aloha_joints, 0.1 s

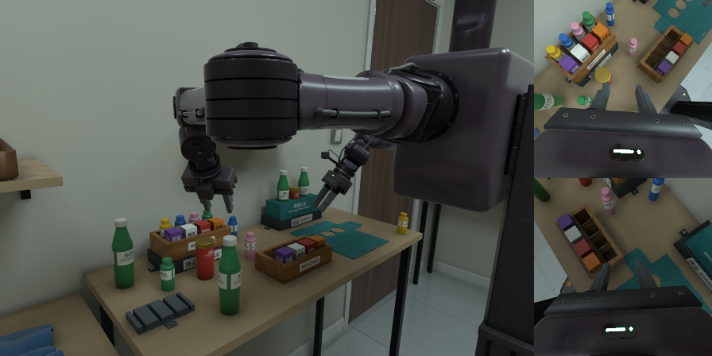R joints 44 54 -54 118 -62 -17 -106, 463 -85 153, 29 50 -82, 86 -50 0, 46. L joints 109 92 -111 116 -57 16 -116, 459 315 225, 34 -47 -82, -81 -59 0, 46. Torso joints 821. Base. Camera -181 748 458, 72 -66 -20, -67 -74 3
[1.901, 1.602, -1.932, 2.017, -1.000, 0.275, -2.028, 0.42, 0.776, 0.941, -0.937, 2.052, -1.083, -0.305, -1.849, 0.42, 0.821, 0.000, 0.000, 0.000]

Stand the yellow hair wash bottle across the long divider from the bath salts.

[1.901, 1.601, -1.932, 2.016, -1.000, 0.275, -2.028, 0.42, 0.724, 1.099, -0.879, 2.110, -1.039, -0.279, -1.775, 0.42, 0.821, 0.000, 0.000, 0.000]
